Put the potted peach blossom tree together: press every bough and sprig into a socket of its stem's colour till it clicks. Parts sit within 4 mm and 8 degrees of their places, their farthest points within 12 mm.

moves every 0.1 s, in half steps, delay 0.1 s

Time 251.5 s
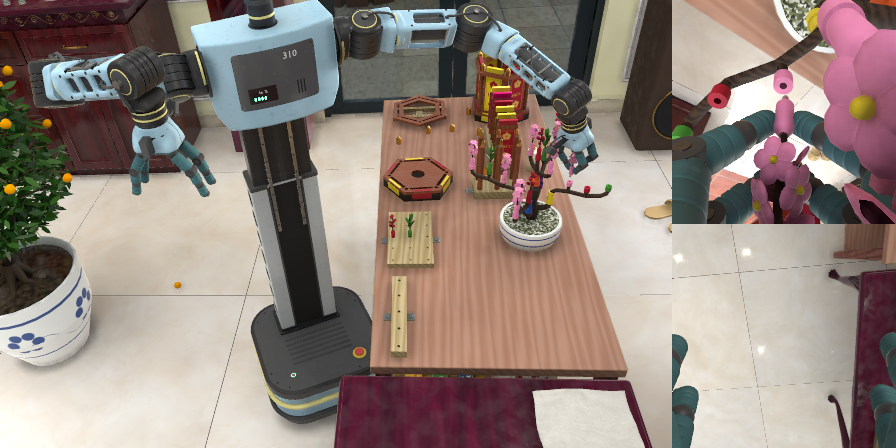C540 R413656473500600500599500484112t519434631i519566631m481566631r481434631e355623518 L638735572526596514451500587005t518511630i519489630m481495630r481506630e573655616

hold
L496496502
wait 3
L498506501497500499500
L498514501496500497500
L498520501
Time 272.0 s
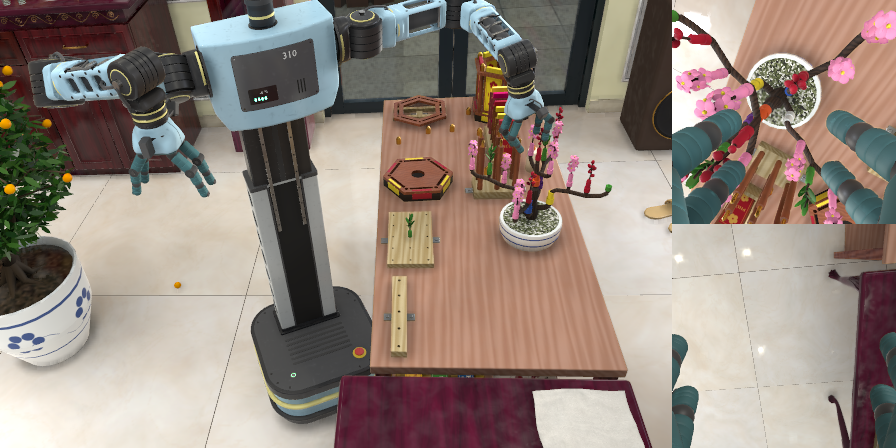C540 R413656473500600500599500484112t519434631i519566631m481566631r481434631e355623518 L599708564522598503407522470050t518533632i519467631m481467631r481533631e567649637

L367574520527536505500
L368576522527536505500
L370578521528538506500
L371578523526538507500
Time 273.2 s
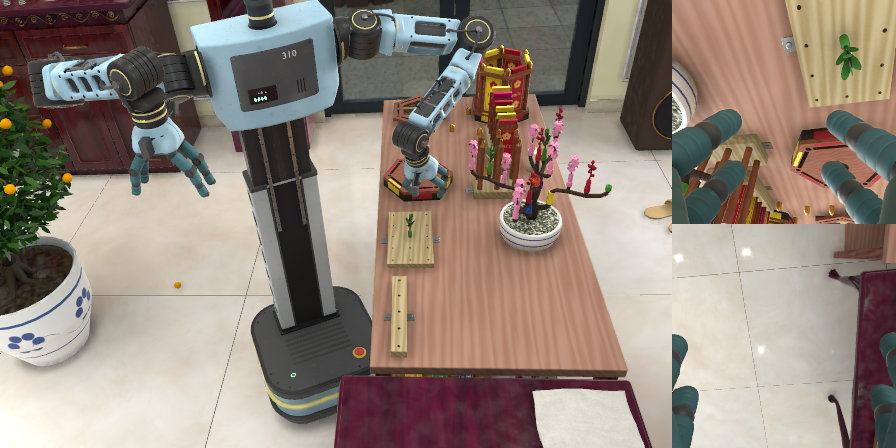C540 R413656473500600500599500484112t519434631i519566631m481566631r481434631e355623518 L538750575523591533408509539050t518533632i519467631m481467631r481533631e572664605

L432608529519526511500e471570418
L458604527512518507500
L480590523507510505500
L495572518
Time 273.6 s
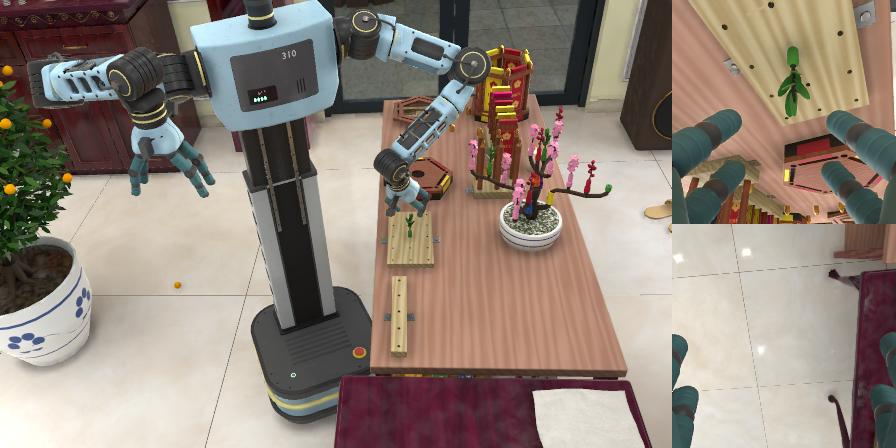C540 R413657473500600500599500484112t519434631i519566631m481566631r481434631e355623518 L530766579524589539413501550050t518533632i519467631m481467631r481533631e569672595

L500550513
L502528508
hold
hold
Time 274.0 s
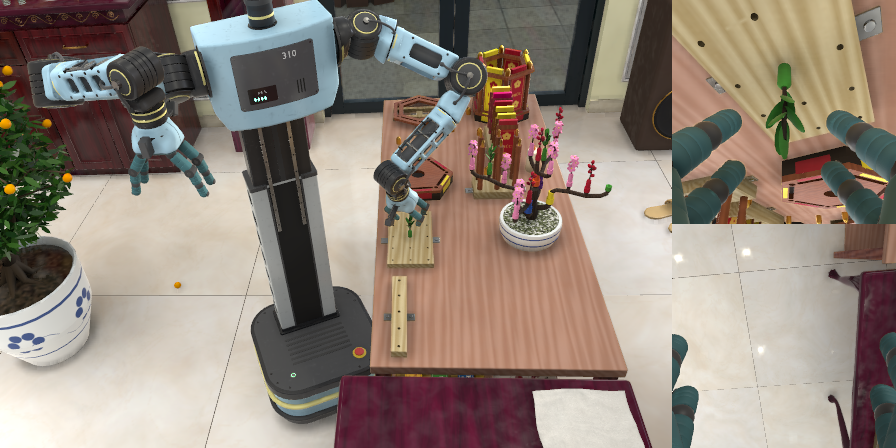C540 R413656473500600500599500484112t519434631i519566631m481566631r481434631e355623518 L530774581523589539414500551050t518533632i519467631m481467631r481533631e566677593

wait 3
L501500502
L501502502
hold
L501500502
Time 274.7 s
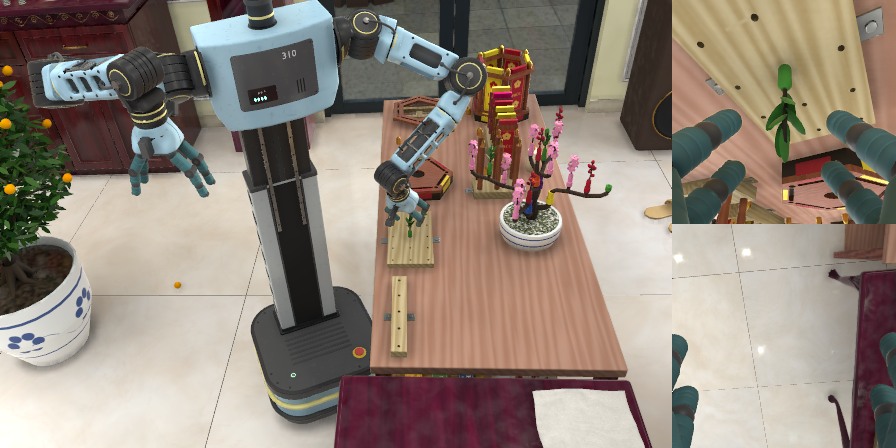C540 R413656473500600500599500484112t519434631i519566631m481566631r481434631e355623518 L530774581523589539414500551050t518533632i519467631m481467631r481533631e566677593

L501500502
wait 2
L503514505t500495500i500505500m500505500r500495500
L504530509
L506544513t500494500i500505500m500505500r500495500
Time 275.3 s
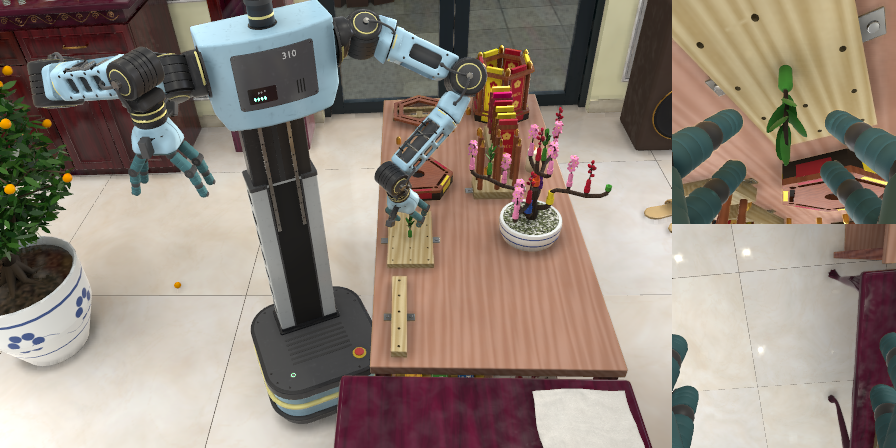C540 R413656473500600500599500484112t519434631i519566631m481566631r481434631e355623518 L530775581523589539414500551047t518531632i519468631m481468631r481531631e566678593

L506552513t500494500i500505500m500506500r500494500
L506552513t500494500i500505500m500506500r500494500
L506546513t500494500i500505500m500506500r500494500
L503536510t500494500i500505500m500506500r500494500
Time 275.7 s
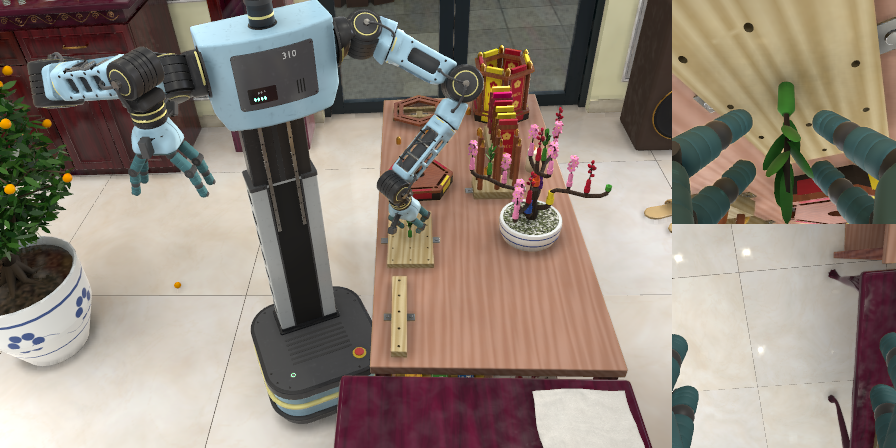C540 R413656473500600500599500484112t519434631i519566631m481566631r481434631e355623518 L531783583523589539414500551034t518524632i519474631m481475631r481525631e564681592

L504524507t500494500i500506500m500506500r500494500
L500514504t500494500i500505500m500506500r500494500
Lt500494500i500506500m500506500r500494500
L499502503t500494500i500506500m500506500r500494500
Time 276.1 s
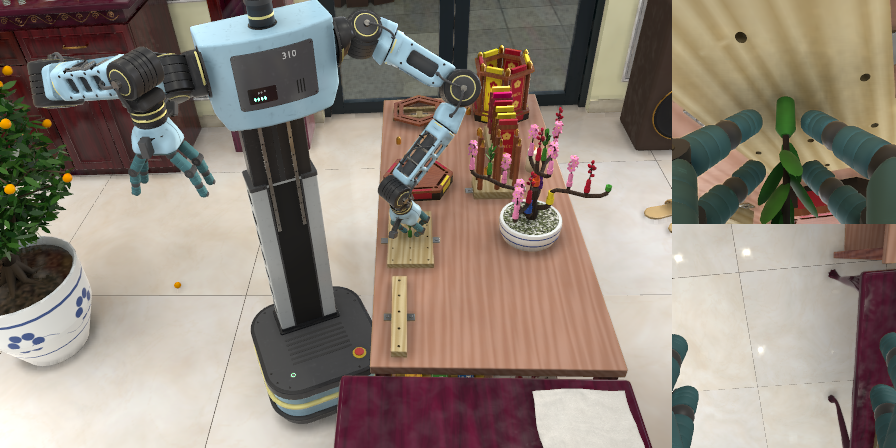C540 R413656473500600500599500484112t519434631i519566631m481566631r481434631e355623518 L532787584523589539414500551021t518517632i519480631m481481631r481518631e563683592

Lt500494500i500505500m500506500r500494500
Lt500494500i500506500m500506500r500494500
Lt500494500i500506500m500506500r500494500
Lt500499500i500501500m500506500r500494500
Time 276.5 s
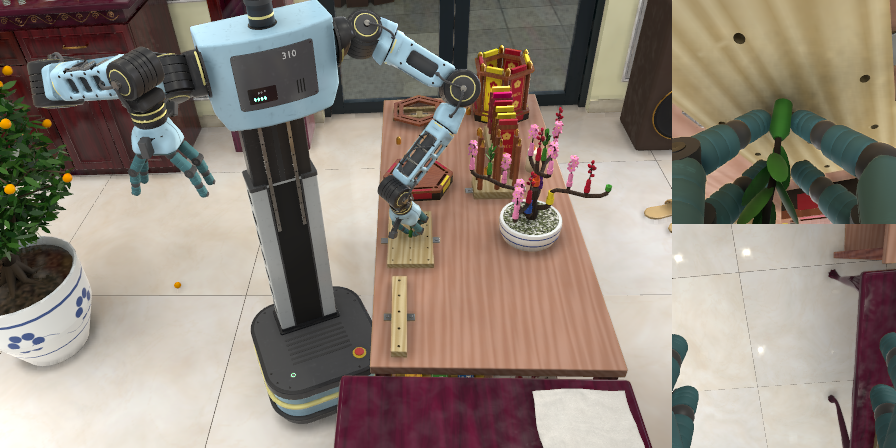C540 R413656473500600500599500484112t519434631i519566631m481566631r481434631e355623518 L531788584523589539414500551009t518511632i519485632m481488631r481512631e563684592

Lt500499499m500506500r500494500
Lt500497499i500503499r500497500
Lt500491496i500512496m500507496r500493496
L501500502t500486494i500519492m500514492r500486492
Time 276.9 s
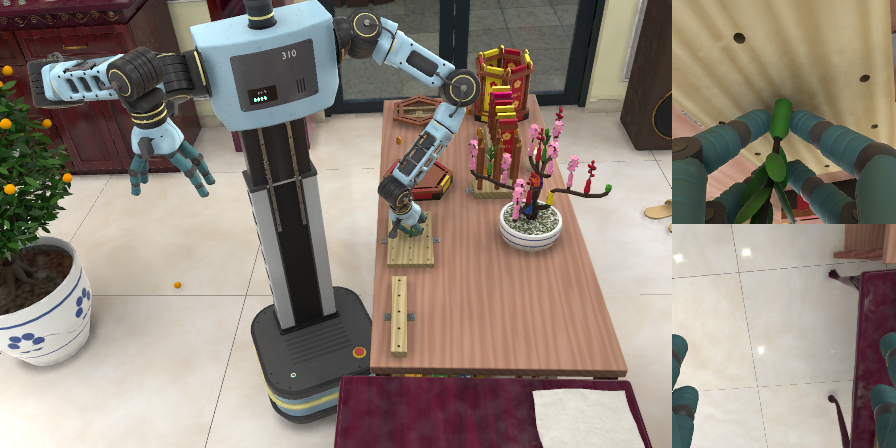C540 R413656473500600500599500484112t519434631i519566631m481566631r481434631e355623518 L531787584523589539414500551009t518510632i519485632m481493632r481507632e563684592

Lt500483492i500524488m500519488r500481488
L501486502
L500462500
L504430500500502500500m500517490e525458515
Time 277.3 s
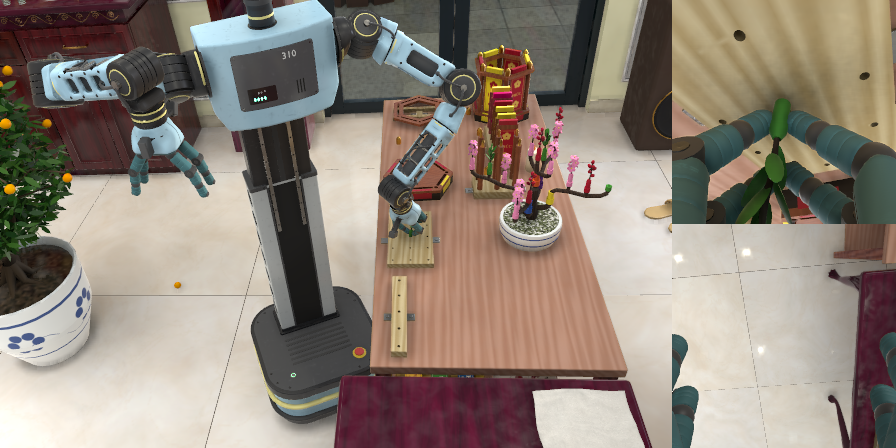C540 R413656473500600500599500484112t519434631i519566631m481566631r481434631e355623518 L532787584523589539414500551004t518508631i519487631m481495630r481505630e563683592

L511400499499506503500t500486493i500522489e534440528
L525382497497514504500
L547374492496524506500
L570376488495534509500
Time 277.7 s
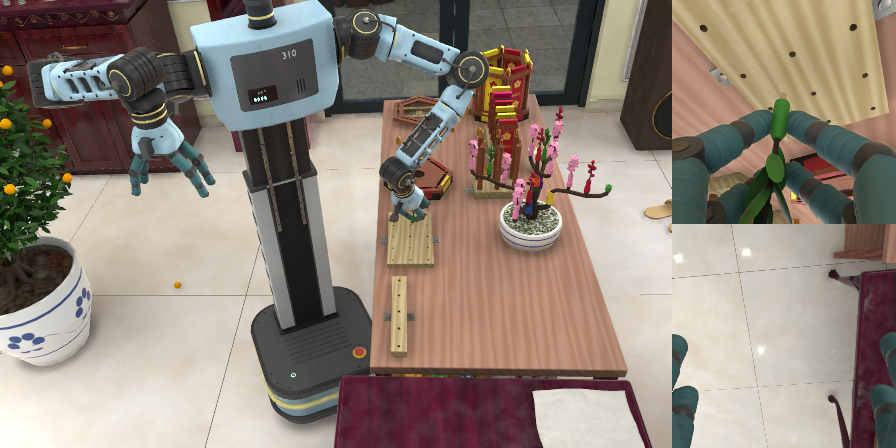C540 R413657473500600500599500484112t519434631i519566631m481566631r481434631e355623518 L534771583523590537416499555004t518507631i519487631m481495630r481505630e568675597

L586382485495538509500
L598388481495542509500
L603394478495542507500
L608398478495542504500
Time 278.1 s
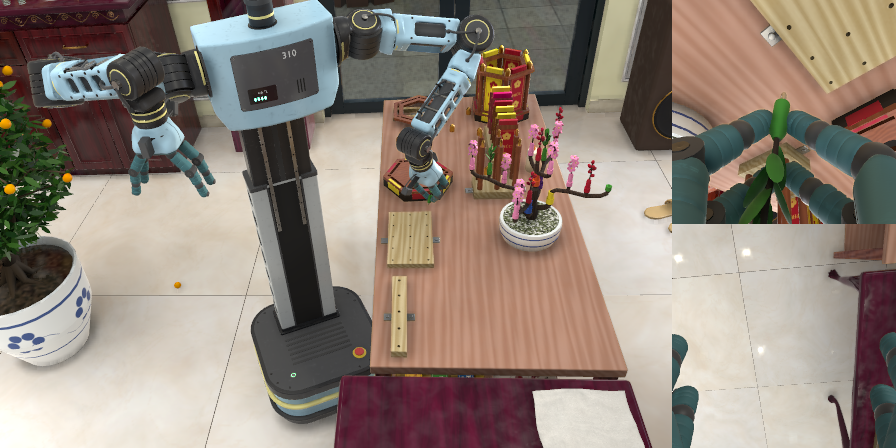C540 R413656473500600500599500484112t519434631i519566631m481566631r481434631e355623518 L548752580525593529430497571004t518507631i519487631m481495630r481505630e573661613

L612402479495544504500
L616404477495544504500
L618406478495544503500
L620408477496544502500e475480563
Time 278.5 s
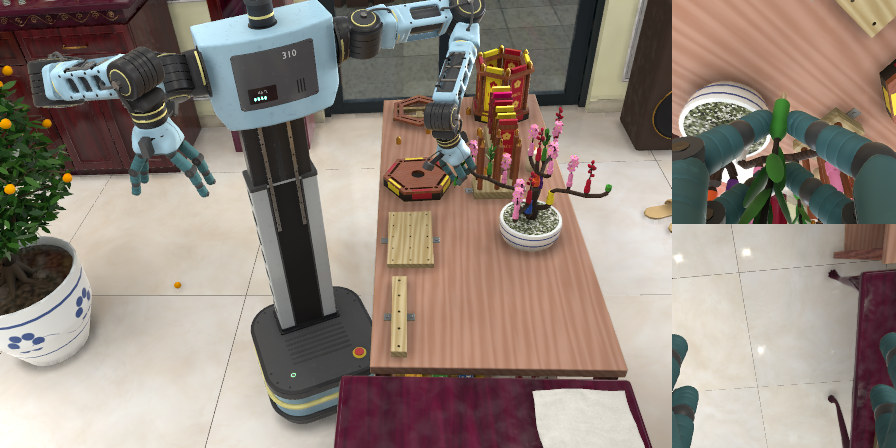C540 R413656473500600500599500484112t519434631i519566631m481566631r481434631e355623518 L568735575528594518451498587004t518507631i519487631m481495630r481505630e569650632

L622410476496544500500e478490551
L622412476496544500500e481496538
L622412476496544497500
L622414476496542497500
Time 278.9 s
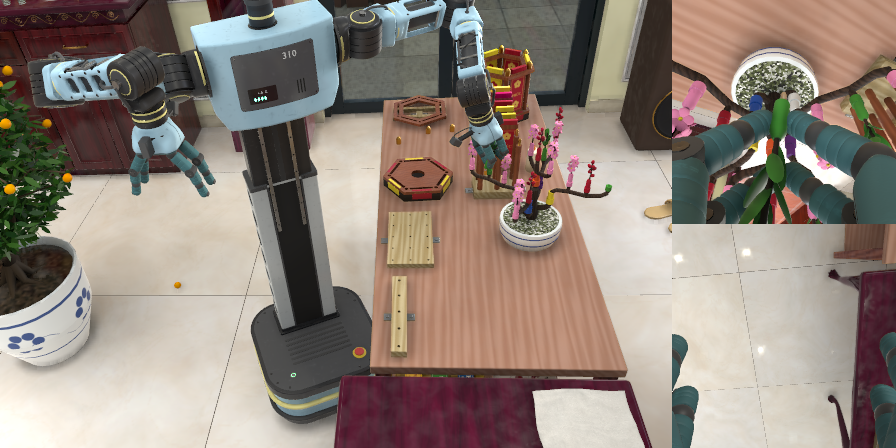C540 R413656473500600500599500484112t519434631i519566631m481566631r481434631e355623518 L588721571530595509473499596004t518507631i519487631m481495630r481505630e566649640

L621416474496542495500
L621418474496544495500
L621418474496544493500
L624420475496544493500
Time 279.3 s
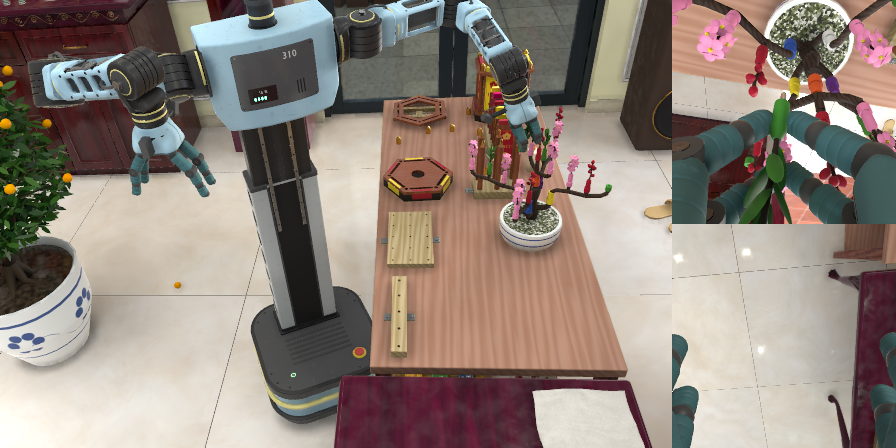C540 R413656473500600500599500484112t519434631i519566631m481566631r481434631e355623518 L605710567532595500494502600004t518507631i519487631m481495630r481505630e565649640

L625422474498544492500
L627424473497542490500
L626428471497542488500
L628436471497542488500
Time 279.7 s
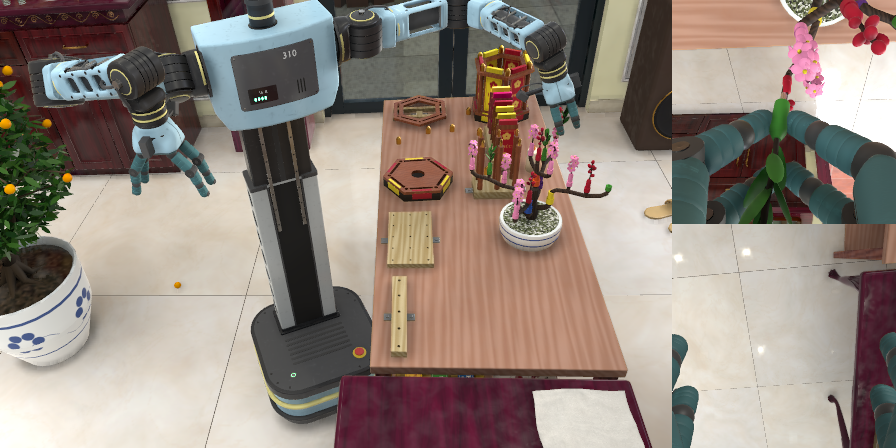C540 R413656473500600500599500484112t519434631i519566631m481566631r481434631e355623518 L626697562534594491518503598004t518507631i519487631m481495630r481505630e568649634

L633442471498542487500
L628468471497542486500
L620504472499540485500
L592552479499534485500
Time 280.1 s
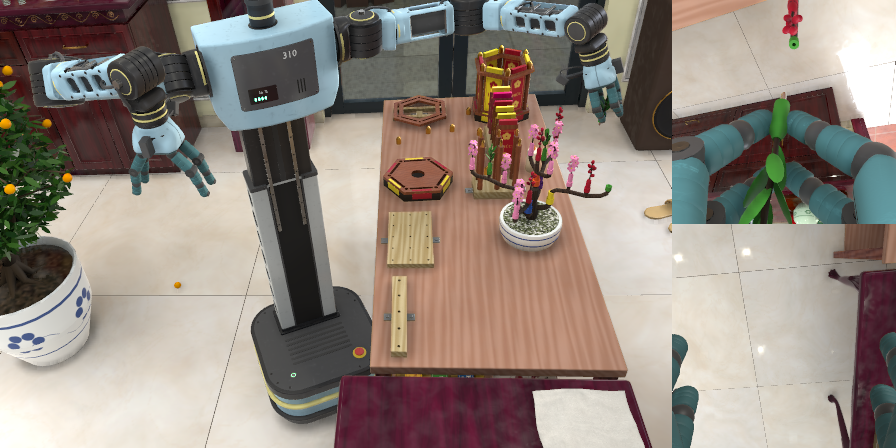C540 R413656473500600500599500484112t519434631i519566631m481566631r481434631e355623518 L647689557536592481541503591004t518507631i519487631m481495630r481505630e572649622

L556596488501524488500
L525624497500514491500i500523488
L507638501
L499638503
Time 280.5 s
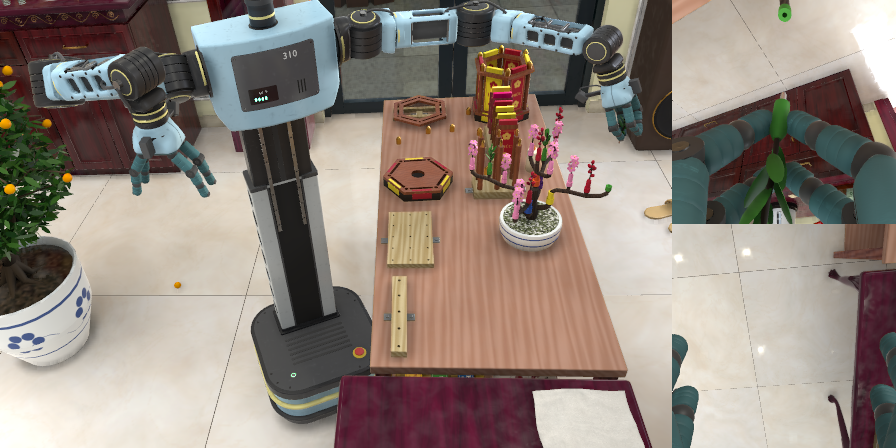C540 R413656473500600500599500484112t519434631i519566631m481566631r481434631e355623518 L657704555537590476552501585004t518507631i519487631m481495630r481505630e574651612

L497628504e499528471
L495608503
L496582502
L497554504
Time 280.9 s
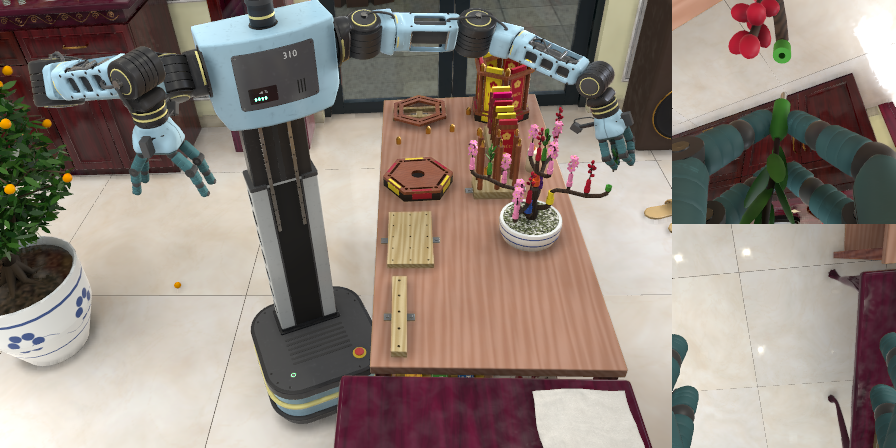C540 R413656473500600500599500484112t519434631i519566631m481566631r481434631e355623518 L657724555538589476553500585004t518508631i519487631m481495630r481505630e573656609

L495530504
hold
hold
hold
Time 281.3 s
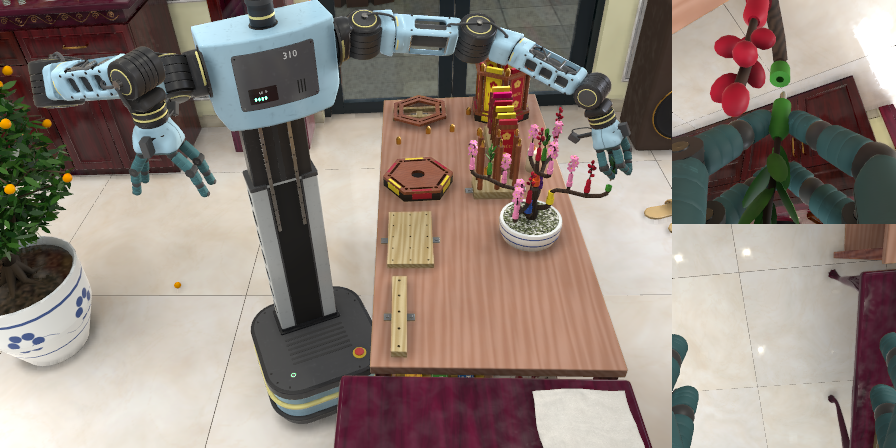C540 R413656474500600500599500484112t519434631i519566631m481566631r481434631e355623518 L657730555538589476553500585005t518508631i519487631m481495630r481505630e573658607

Lt500488494i500520490m500514492r500485492
Lt500492497i500514494m500508496r500491496
Lt500493497i500512495m500506497r500494497
L496496502
Lm500507497r500493497
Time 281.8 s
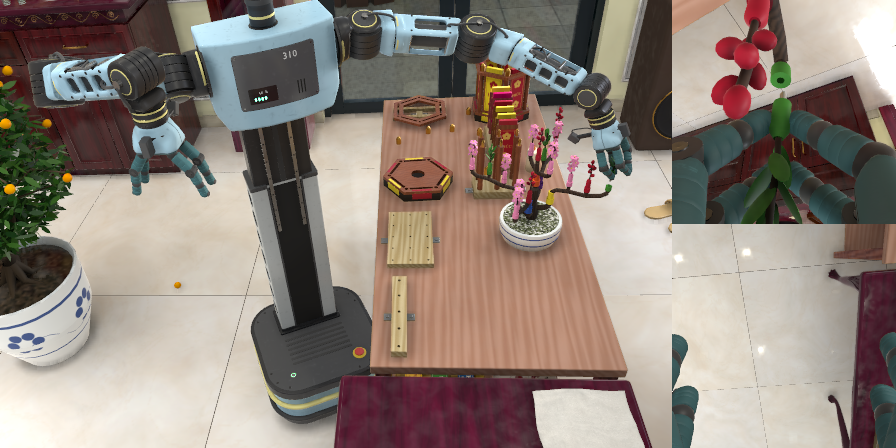C540 R413656473500600500599500484112t519434631i519566631m481566631r481434631e355623518 L657730555538589476553500585006t518509632i519487631m481494630r481506630e573658606

L494494501
hold
L496496500
hold
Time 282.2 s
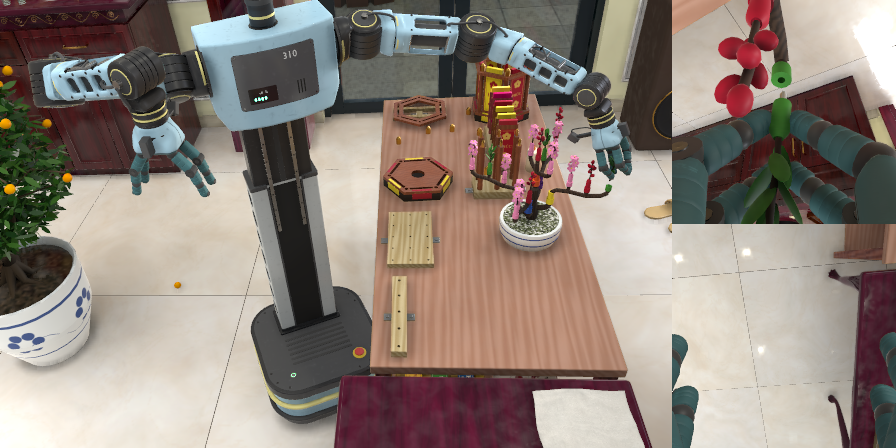C540 R413656473500600500599500484112t519434631i519566631m481566631r481434631e355623518 L657729555538589476553500585006t518509632i519487631m481494630r481506630e573658607

hold
L497502504493500504500
L499504503487500506500
L499508503487500506500
L499510503
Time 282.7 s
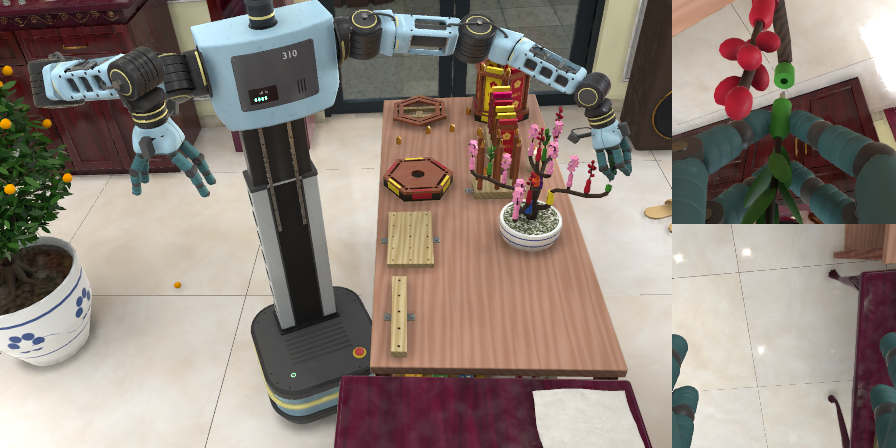C540 R413656473500600500599500484112t519434631i519566631m481566631r481434631e355623518 L657730555536589473553505585006t518509632i519487631m481494630r481506630e573659607

L497514504
L496522502
L498532501
L499538498
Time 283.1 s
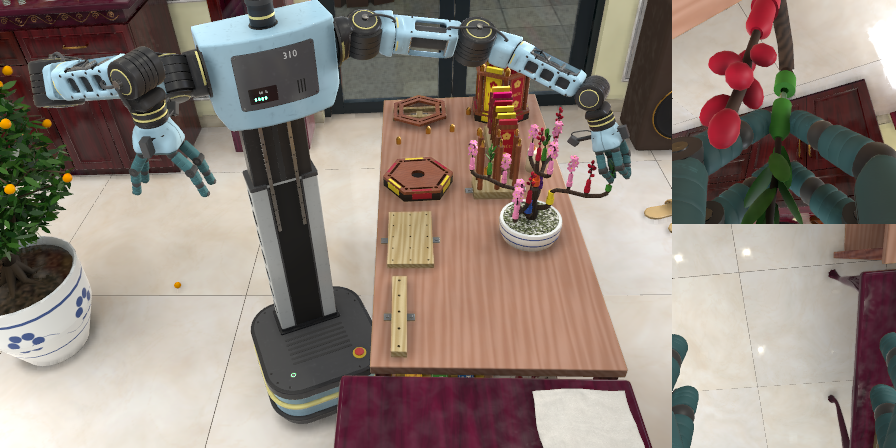C540 R413656473500600500599500484112t519434631i519566631m481566631r481434631e355623518 L657734555535589470553507585006t518509632i519487631m481494630r481506630e573661605

L500530500
hold
Lt501491497i499514495m500509496r500491496
Lt501490496i499517493m500511494r500489494
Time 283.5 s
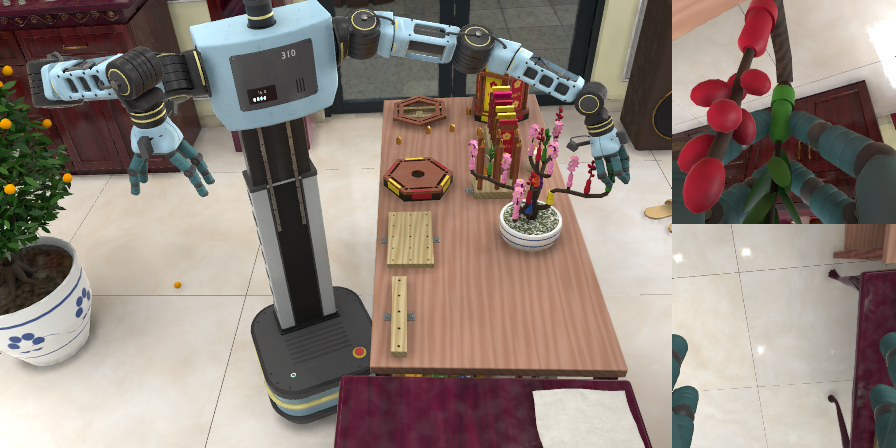C540 R412656474500600500599500484112t519434631i519566631m481566631r481434631e355623518 L657736555535589470553507585006t518509631i519487631m481494630r481506630e572663602

L497502499t501488495i499518492m500513493r500487493
L496492502t501487494i499520491m500515492r500485492
L496490502t501485494i499522490m500517491r500483491
Lt501485493i499523489m500518490r500483490
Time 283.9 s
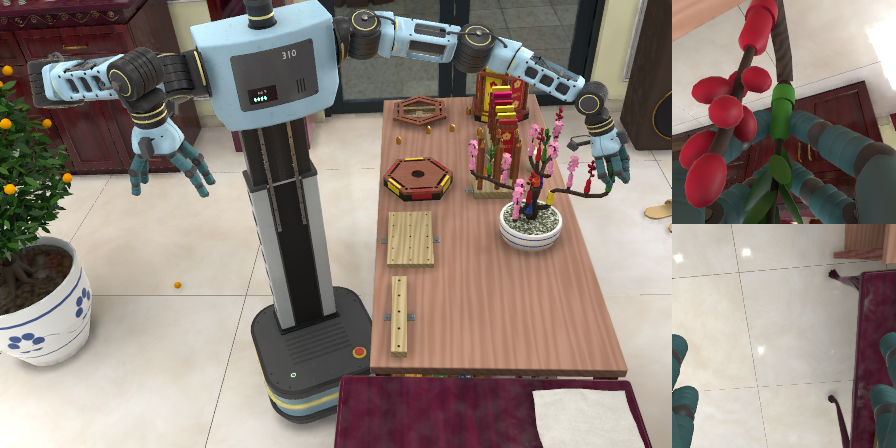C540 R413657473500600500599500484112t519434631i519566631m481566631r481434631e355623518 L657736555535589471553507585006t518509631i519487631m481494630r481505630e572663603

Lt500485493i499523489
Li499523489
hold
hold
Lt500488495i500518492m500513493r500487493
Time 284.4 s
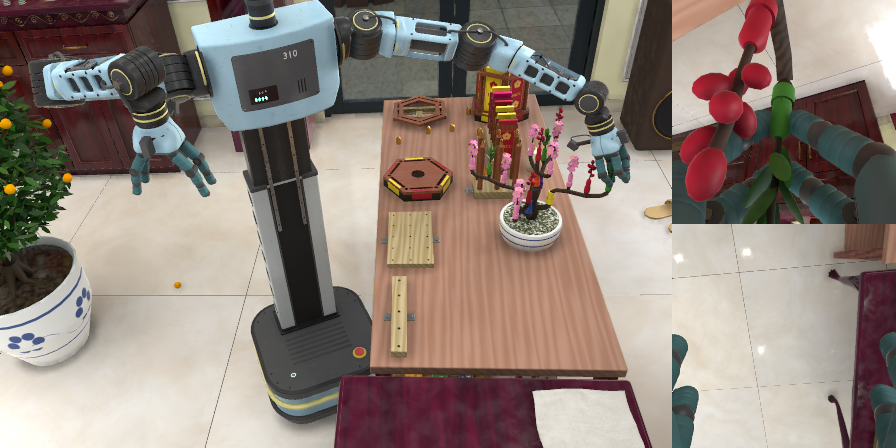C540 R413656473500600500599500484112t519434631i519566631m481566631r481434631e355623518 L657736555535589471553507585005t518509631i519487631m481494630r481505630e573662604

Lt500496499i500506498m500505498r500495498
Lt500501500i500499500m500499500r500501500
Lt500503500i500497500m500497500r500503500
Lt500505500i500495500m500495500r500505500
Lt500516498i500483499m500483500r500517500
Lt500523499i500479500m500477501r500524501
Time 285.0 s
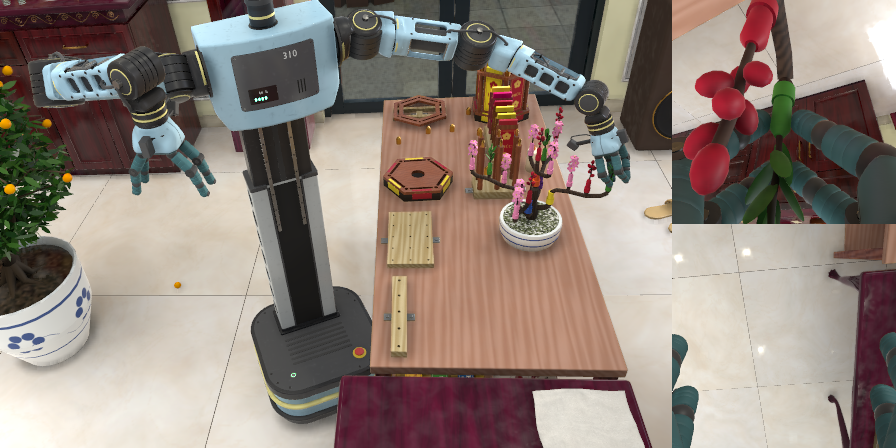C540 R413656473500600500599500484112t519434631i519566631m481566631r481434631e355623518 L657735555535589470553507585012t518512632i519484631m481491630r481508630e573662604

Lt500518499i500486500m500479501r500521501
Lr500514500
Lt500502500
L495494503r500503500
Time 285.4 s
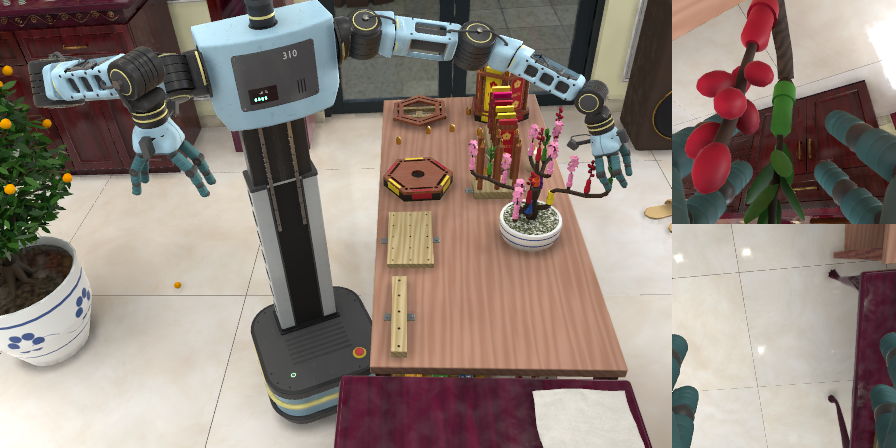C540 R413656473500600500599500484112t519434631i519566631m481566631r481434631e355623518 L657735555535589471553507585050t518533631i519467631m481469631r481531631e573662604

L491474504
L487446509
L478412513
L470386517
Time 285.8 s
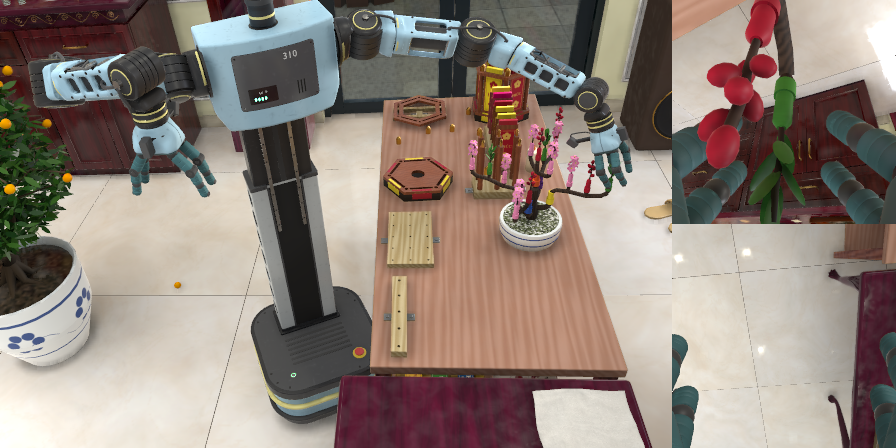C540 R413656473500600500599500484112t519434631i519566631m481566631r481434631e355623518 L656731555535589471553507585050t518533631i519467631m481468631r481533631e573658610

L460368518
L448362517
L432366511
L419378507
